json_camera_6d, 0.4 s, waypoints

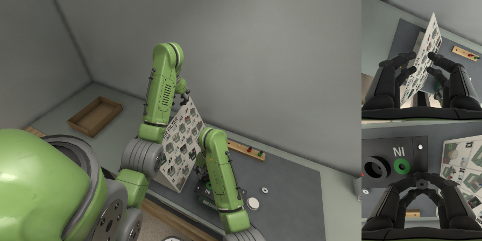R 108 236 718, 0 68 74, -88 -34 32, 0, tips 19 -6 147, 18 7 146, -18 5 147, -18 -3 145. L -15 -93 714, 10 39 91, 99 5 -13, 22, tips 19 19 147, 18 -19 146, -18 -19 147, -18 19 146. Base. Camera 1649, 0 -67 -74
{"right": {"position": [0.108, 0.236, 0.718], "rotation": [-0.468, 0.651, -0.598, -0.884, -0.342, 0.319], "gripper": 0.000, "thumb": [0.019, -0.006, 0.147], "index": [0.018, 0.007, 0.146], "middle": [-0.018, 0.005, 0.147], "ring": [-0.018, -0.003, 0.145]}, "left": {"position": [-0.015, -0.093, 0.714], "rotation": [0.100, -0.918, 0.383, 0.990, 0.055, -0.127], "gripper": 0.022, "thumb": [0.019, 0.019, 0.147], "index": [0.018, -0.019, 0.146], "middle": [-0.018, -0.019, 0.147], "ring": [-0.018, 0.019, 0.146]}, "base": [0.000, 0.000, 0.000]}

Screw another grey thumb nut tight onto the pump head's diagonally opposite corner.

{"right": {"position": [0.107, 0.236, 0.717], "rotation": [-0.980, 0.146, -0.133, -0.198, -0.722, 0.663], "gripper": 0.000, "thumb": [0.019, 0.001, 0.145], "index": [0.018, 0.001, 0.143], "middle": [-0.018, -0.003, 0.143], "ring": [-0.018, 0.000, 0.144]}, "left": {"position": [-0.015, -0.093, 0.714], "rotation": [0.100, -0.918, 0.383, 0.990, 0.055, -0.127], "gripper": 0.022, "thumb": [0.018, 0.019, 0.146], "index": [0.018, -0.019, 0.146], "middle": [-0.018, -0.020, 0.146], "ring": [-0.018, 0.019, 0.146]}, "base": [0.000, 0.000, 0.001]}
